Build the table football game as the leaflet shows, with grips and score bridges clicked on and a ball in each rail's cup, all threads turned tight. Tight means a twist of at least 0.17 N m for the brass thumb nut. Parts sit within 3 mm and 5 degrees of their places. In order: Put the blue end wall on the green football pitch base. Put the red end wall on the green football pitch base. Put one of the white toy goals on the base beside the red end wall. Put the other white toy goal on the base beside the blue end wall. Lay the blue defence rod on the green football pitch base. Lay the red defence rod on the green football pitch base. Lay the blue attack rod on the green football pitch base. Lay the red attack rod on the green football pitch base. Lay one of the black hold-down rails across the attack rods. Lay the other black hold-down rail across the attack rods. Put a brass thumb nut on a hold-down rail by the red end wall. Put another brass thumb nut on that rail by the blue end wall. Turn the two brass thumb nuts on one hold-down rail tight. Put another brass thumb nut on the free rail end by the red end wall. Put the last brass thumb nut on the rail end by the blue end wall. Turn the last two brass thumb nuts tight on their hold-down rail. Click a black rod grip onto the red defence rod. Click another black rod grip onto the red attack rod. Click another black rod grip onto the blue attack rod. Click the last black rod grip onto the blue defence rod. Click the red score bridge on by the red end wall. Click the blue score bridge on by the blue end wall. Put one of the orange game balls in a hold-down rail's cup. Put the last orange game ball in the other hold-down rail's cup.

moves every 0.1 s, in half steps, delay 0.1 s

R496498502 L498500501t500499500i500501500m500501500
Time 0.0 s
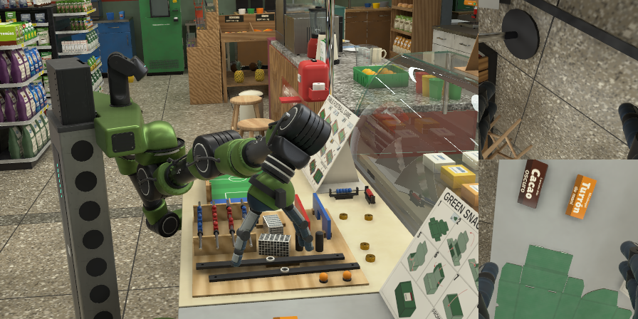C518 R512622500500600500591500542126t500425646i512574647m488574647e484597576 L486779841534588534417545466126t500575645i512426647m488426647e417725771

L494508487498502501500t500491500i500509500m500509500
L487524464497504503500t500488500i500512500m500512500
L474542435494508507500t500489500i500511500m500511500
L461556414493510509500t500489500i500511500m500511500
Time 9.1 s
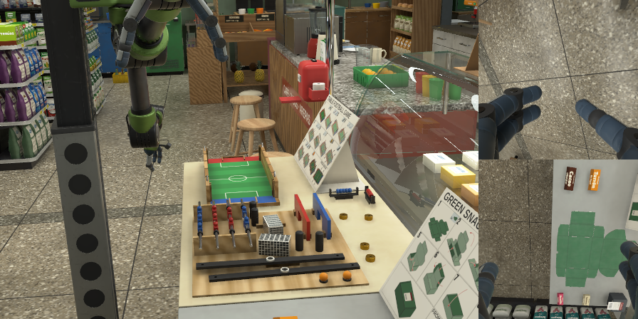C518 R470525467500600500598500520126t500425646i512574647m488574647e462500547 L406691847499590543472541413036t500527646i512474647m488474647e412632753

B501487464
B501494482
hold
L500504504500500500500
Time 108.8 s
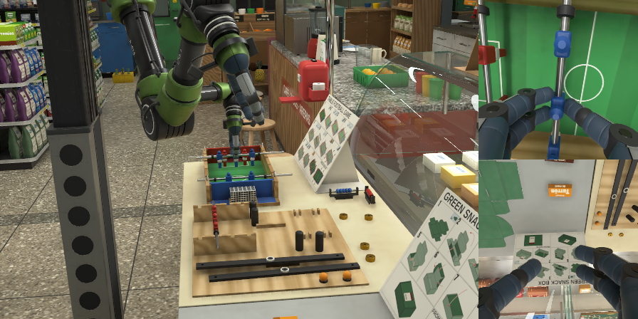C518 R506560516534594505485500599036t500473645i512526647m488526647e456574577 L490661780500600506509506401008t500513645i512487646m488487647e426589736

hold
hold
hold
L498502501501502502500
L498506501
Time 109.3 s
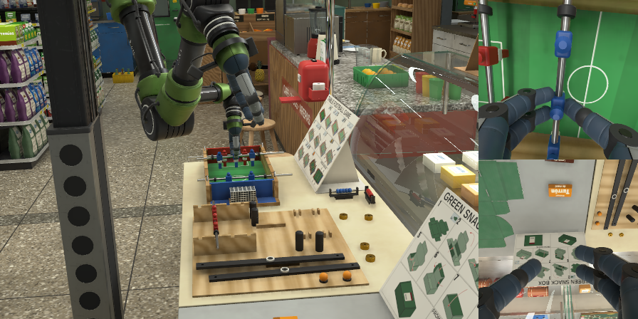C518 R506560516534594505485500599036t500473645i512526647m488526647e456574577 L490662780500600506509506401008t500513645i512487646m488487647e427589736

L500506500503502501500
L500508500503502501500
L498508501
L498510501
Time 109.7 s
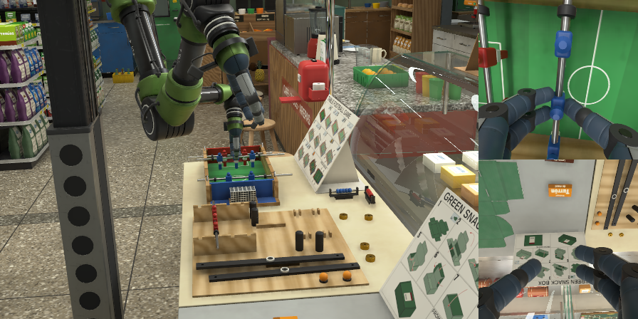C518 R506560516534594505485500599036t500473645i512526647m488526647e456574577 L491663780499600507507507401008t500513645i512487646m488487647e427589737

L498510501
L498510501
L498510501
L498510501
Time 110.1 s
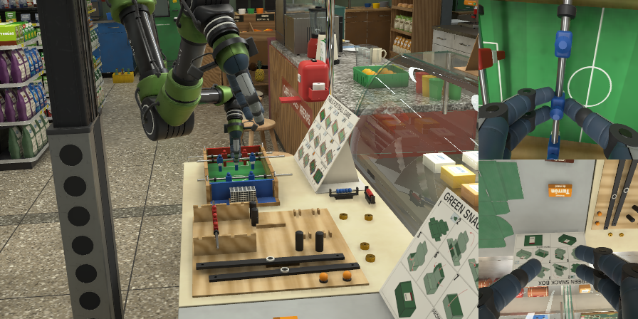C518 R506560516534594505485500599036t500473645i512526647m488526647e456574577 L491665780499600508507508401008t500513645i512487646m488487647e428589737

L496510502
L496510502
hold
hold
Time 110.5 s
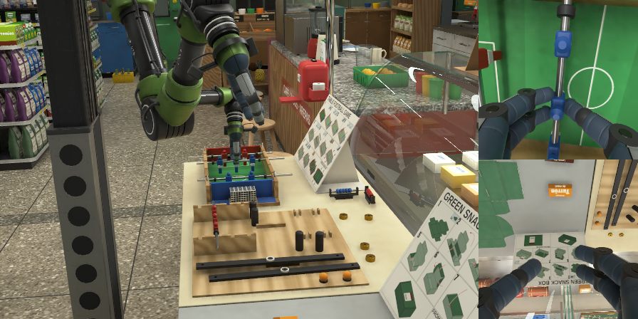C518 R506560516534594505485500599036t500473645i512526647m488526647e456574577 L490667780499600508507508401008t500513645i512487646m488487647e428588737

hold
L498500501t500489496i500510496m500511496
Lt500496499i500503499m500504499
Lt500501500i500499500m500499500
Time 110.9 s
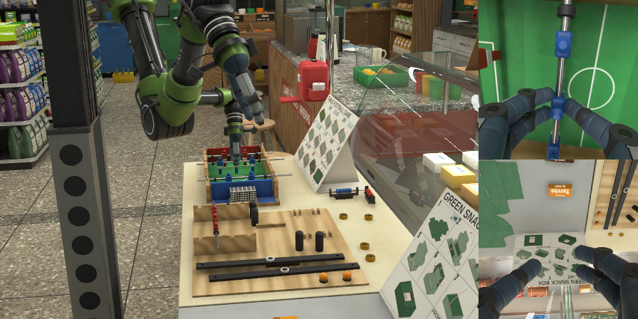C518 R506560516534594505485500599036t500473645i512526647m488526647e456574577 L490667780499600508507508401008t500513645i512487646m488487647e428588737

Lt500502500i500498500m500498500
Lt500503500i500497500m500497500
Lt500504500i500496500m500496500
hold
Li500498500m500497500
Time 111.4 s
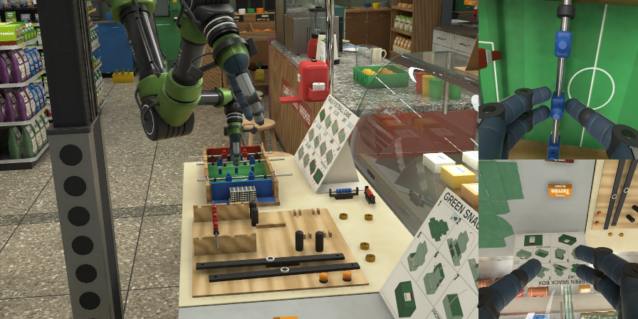C518 R506560516534594505485500599036t500473645i512526647m488526647e456574577 L490667780499600508507508401016t500517646i512483646m488484647e428588737

Lt500502500
hold
hold
hold
